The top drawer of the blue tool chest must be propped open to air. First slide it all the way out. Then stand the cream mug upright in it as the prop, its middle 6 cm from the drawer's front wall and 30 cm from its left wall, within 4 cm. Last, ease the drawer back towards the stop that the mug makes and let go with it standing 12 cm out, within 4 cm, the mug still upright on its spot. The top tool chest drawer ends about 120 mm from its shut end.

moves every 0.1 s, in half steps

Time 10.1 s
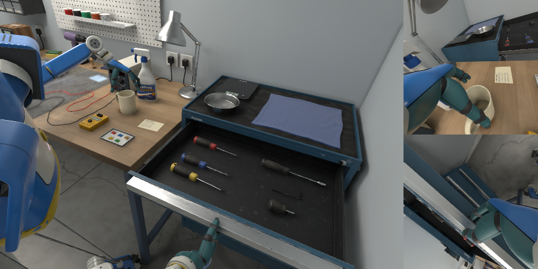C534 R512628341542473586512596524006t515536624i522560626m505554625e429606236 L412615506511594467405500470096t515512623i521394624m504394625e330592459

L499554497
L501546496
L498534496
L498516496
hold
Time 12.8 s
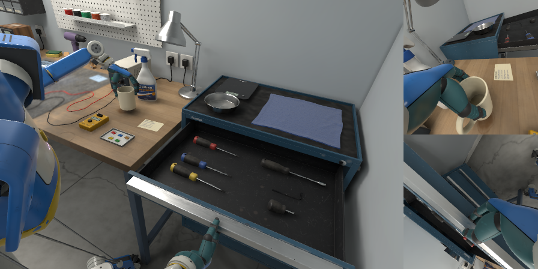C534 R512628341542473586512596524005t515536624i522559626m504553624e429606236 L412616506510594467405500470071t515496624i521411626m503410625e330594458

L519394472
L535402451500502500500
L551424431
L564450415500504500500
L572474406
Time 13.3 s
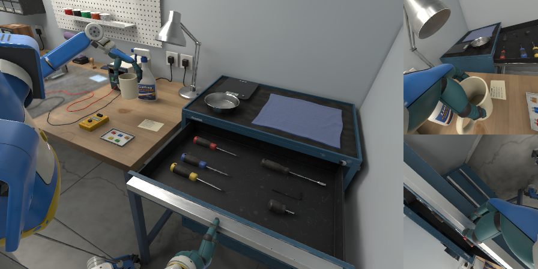C534 R512628341542473586512596524005t515536624i522559626m504553624e429606236 L422597494510594467404500471071t515496624i521411626m504410625e332588463

L573488404500504500500
L574494403
L574492403500504500500
L575494406
Rm500492496 L575494406499504497500
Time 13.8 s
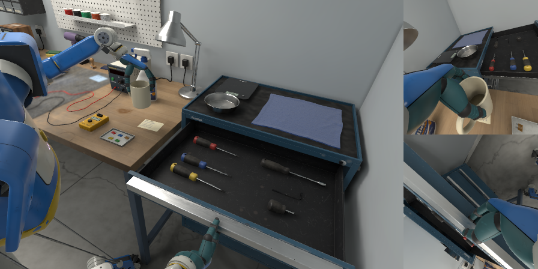C534 R512628341542473586512596524005t515536624i522559626m504553624e429606237 L440596471508594467403499474071t515496624i521411626m504410625e339587467

L573494404
L574492403501504498500
L574494403
L576494404500504500500
L575494406
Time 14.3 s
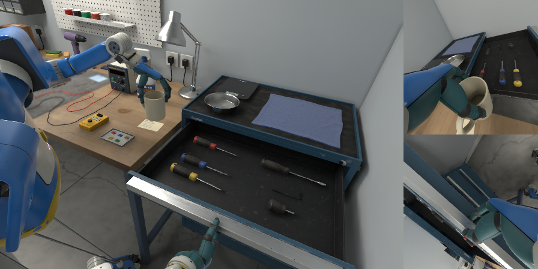C534 R512628341542473586512596524005t515536624i522559626m504553624e429606237 L458596448507594467403499477071t515496624i521411626m504410625e357585473

L575492406499504497500
L573492404e611522495
R498500492497498501500 L574494403501504498500
L574494403
L573494404500504500500
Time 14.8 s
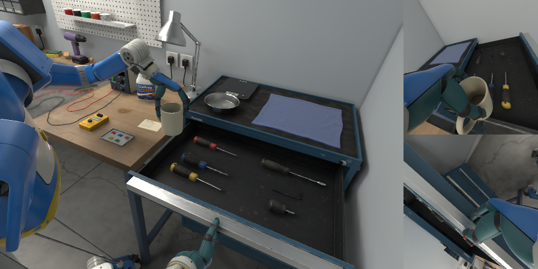C534 R512628341542473587512596524005t515536623i522559626m504553624e430606236 L477596426507594467402500479071t515496624i521411626m504410625e384589472

L573494404
L573494404498504499500
L572494406
L572494406501504498500
L572494406
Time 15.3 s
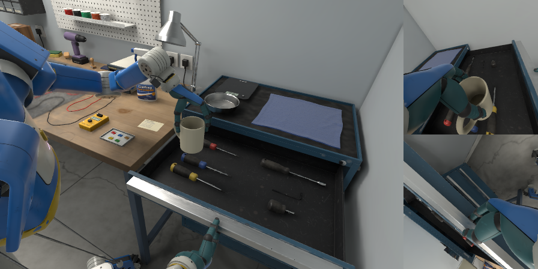C534 R512628341542473587512596524005t515536623i522559626m504553624e430606236 L496596403506594466402499482071t515496624i521411626m504410625e411590462

L572494406501502498500
L574494407500502500500
L574494407498504499500
L574496407
L570508409499504497500
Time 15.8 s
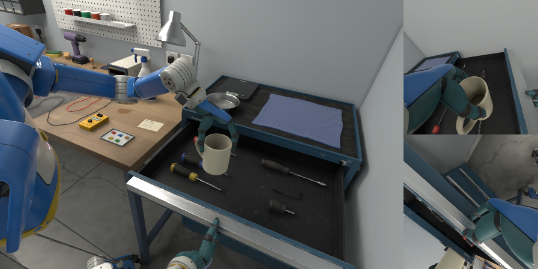C534 R512628341542473587512596524005t515536623i522559626m504553624e430606236 L514596380504594466401499485071t515496624i521411626m504410625e432586445

L565528416
L554552430501502498500
L537568452
L519574474
L506562492498500499500
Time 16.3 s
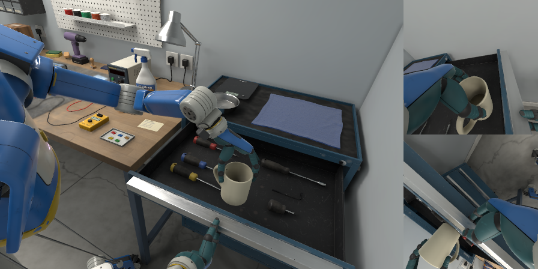C534 R512628341542473587511596525005t515536623i522559626m504553624e430606236 L527610364504594467401500487071t515496624i521411626m504410625e439589431

L498540499
Rt505535482m501493497 L496518499
hold
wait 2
L497494501
hold
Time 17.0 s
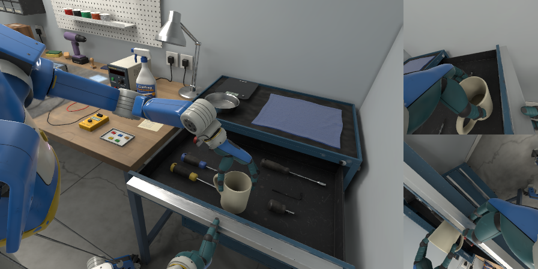C534 R512628341542473587511596525006t515536623i522559626m505554625e430606236 L527616364504594466401500487071t515496624i521411626m504410625e438592430

L496494502
L496496502
L496496502
hold
hold
L495510497
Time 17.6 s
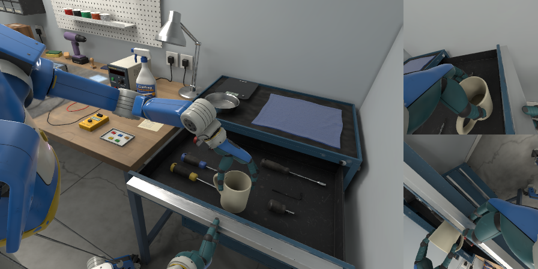C534 R512628341542473587511596525006t515536623i522559626m505554625e430606236 L527616365505594466401500487071t515496624i521411626m504410625e438592430

L495526497
L495536497e493512500
L498532496
L497526498
L495520497
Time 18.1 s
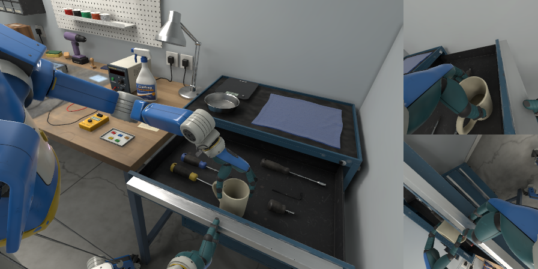C534 R512628341542473587511596525006t515536623i522559626m505554625e430606236 L526624364504594466401500487071t515496624i521411626m504410625e436595430

hold
hold
hold
L497498501t501479499i500513500m501506500
L497496501t499500500i500500501m500500501
Lt500502500i500498500m500498500
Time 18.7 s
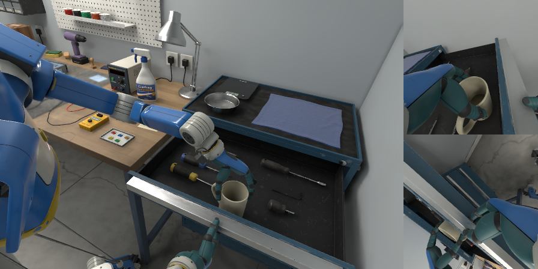C534 R512628341542473587511596525006t515536623i522559626m505554625e430606236 L526625364505594466401500487074t515498624i521409626m504409626e435596430

Lt500504500i499496500m500496500
Lt500510499i500490499m500490499
L498496499t500516497i500488499m500486499
Lt500511498i500492499
L498494499t500505499i500495499m500495500
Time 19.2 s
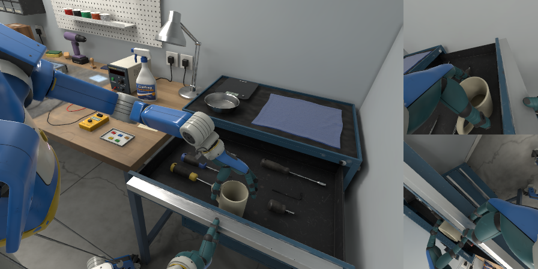C534 R512628341542473587511596525006t515536623i522559626m505554625e430606236 L526625364504594466401500487096t515513622i521397625m504394625e435596430

L498480499
L497460498
L496436499
L493420503
L484408513
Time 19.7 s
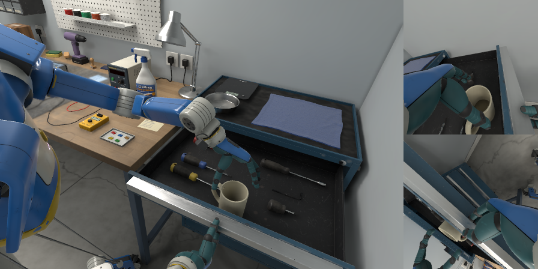C534 R512628341542473587511596525006t515536623i522559626m505554625e430606236 L526613365505594466401500487096t515513622i521394624m504394625e438592431

L469406525
L453412541e490470548
L441424552
L435430558
L435434558
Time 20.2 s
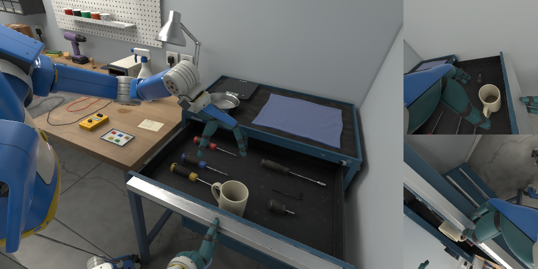C534 R512628341542473587511596525006t515536623i522559626m505554625e430606236 L514593376505594466401501486096t515513622i521395624m504394625e435585442

L440438554
L447446547
L460458536
L469468525
L482482512
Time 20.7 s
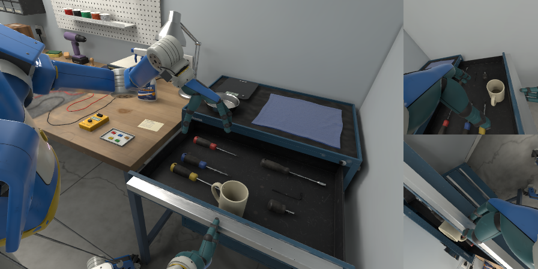C534 R512628341542473587511596525006t515536623i522559626m505554625e430606236 L504583386505594466401500487096t515513622i521395624m504394625e429582451

hold
hold
hold
hold
hold
L498498496
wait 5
R502500501
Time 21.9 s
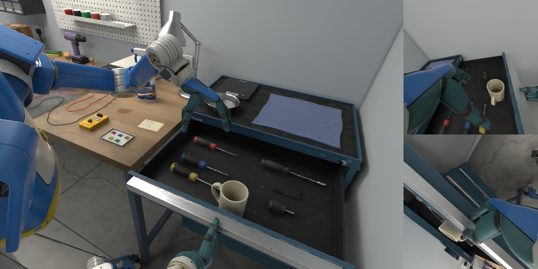C534 R512628341542473587511596525006t515536623i522559626m505554625e430606236 L504583386505594466401500487096t515513622i521395624m504394625e429582451

R507500512
R514500526
R521500540m500496499
R526500555t506536481i498479490m500498500
R529500568t506535482i499487494
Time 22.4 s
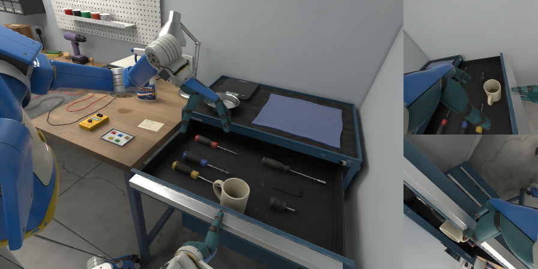C534 R516628348542473587512596524000t515536623i521549623m505551624e434611242 L503583385505594466401500487096t515513622i521395624m504394625e429582451

R536500579
R539500586t506536480m500497498
R538500588
R538502588
R538502588t506534482m500496498
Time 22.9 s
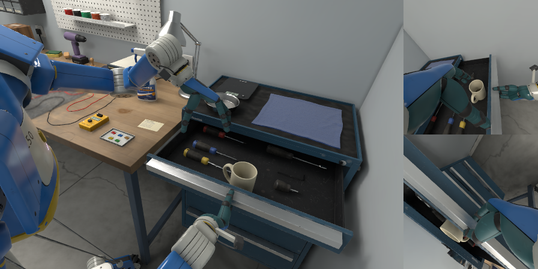C534 R526627367542473587512596524000t514537623i517551623m504551624e445622259 L503583385505594466401500487096t515513622i521395624m504394625e429582452

R538502588
R536502586
R536502586
R533502580
R531502573
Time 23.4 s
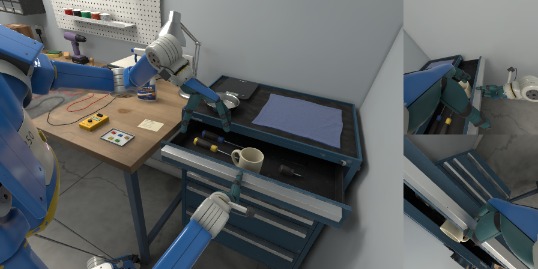C534 R535627386542473587512596524000t514537623i517551623m504551624e455626277 L504583385505594466401500487096t515513622i521395624m504394625e429582451

R526502563
R521502552
R516502544
R513502538
R512502532
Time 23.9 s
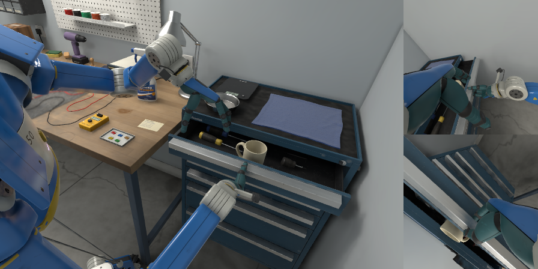C534 R540627396542473587512596524000t514537623i517551623m504551624e461625288 L504583385505594466401500487096t515513622i521395624m504394625e429582451

R508502527
R504502519
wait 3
Rt506535481
hold
R496502502t503522491i502490496m500497499
R495504497t500504499i501498500m500499500
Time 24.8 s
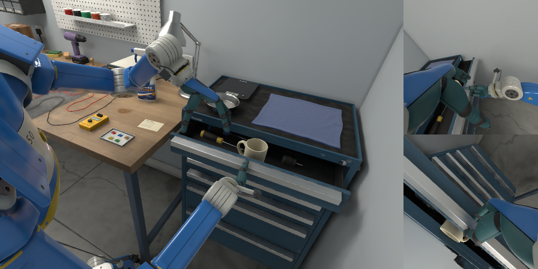C534 R541627399542473587512596524000t514537623i518551623m504551624e462625291 L504583385505594466401500487096t515513622i521395624m504394625e429582451

R493506493t500498500i499501500m500502500
R493506493t500497500i499503500m500504500
R493504493t500494499i499508500m500511500
R494502491t501482499i499522501m500520501
R496502492t501478499i502523501
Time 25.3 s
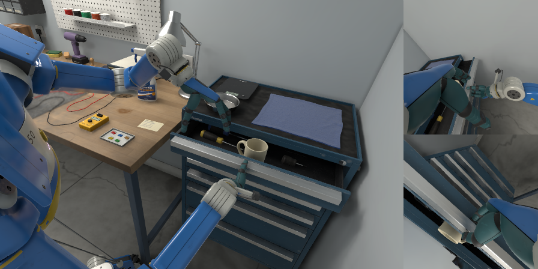C534 R540629397542474587511597523021t514526623i517561624m504563624e461625289 L504583386505594466401500487096t515513622i521395624m504394625e429582451

R496502495t501485500i503517501m500515501
R494500491t501496501i502508501m500509501
R488498482i502503501
R480498465
R471496442
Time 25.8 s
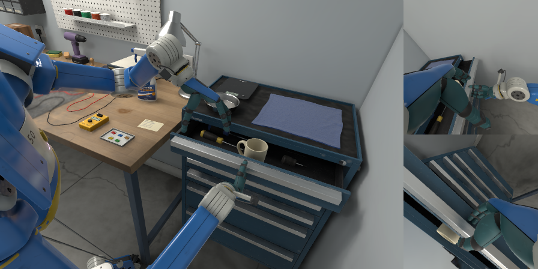C534 R538630394542474587511597523050t515513624i520579626m504579625e459626286 L504583386504594466401500487096t515513622i521395624m504394625e429582451

R463498422t500501500
R458496415
R458496419
R467496435
R477498456
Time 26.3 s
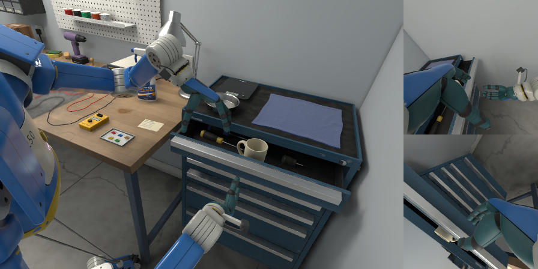C534 R529630375542475587511597523050t515514624i521579626m504579626e449625268 L504583386505594466401500487096t515513622i521395624m504394625e429582451

hold
R496496495
hold
R497498501
hold
hold
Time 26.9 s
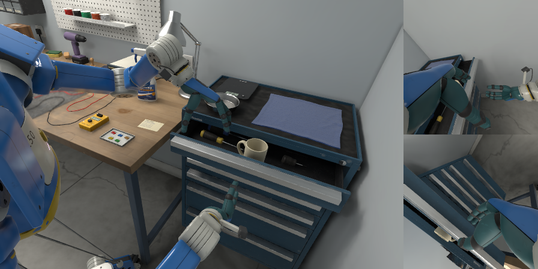C534 R528630372542474587511597523050t515514624i521579626m504579626e448624265 L504583386504594466401500487096t515513622i521395624m504394625e429582451

hold
R496498502
hold
R496498502
hold
hold
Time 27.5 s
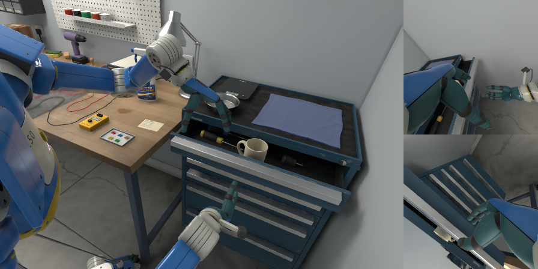C534 R528630372542474587511597523050t515514624i521579626m504579626e448624265 L504583386505594466401500487096t515513622i521395624m504394625e429582451

hold
hold
hold
hold
hold
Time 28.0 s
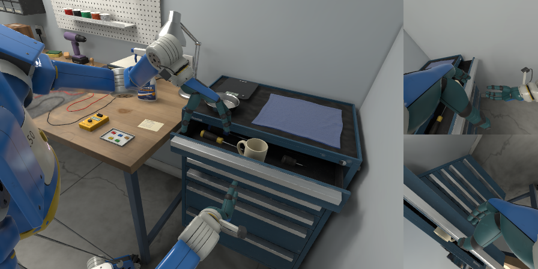C534 R528630372542474587511597523050t515514624i521579626m504579626e448624265 L504583386505594466401500487096t515513622i521395624m504394625e429582451

hold
hold
hold
hold
hold
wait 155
done
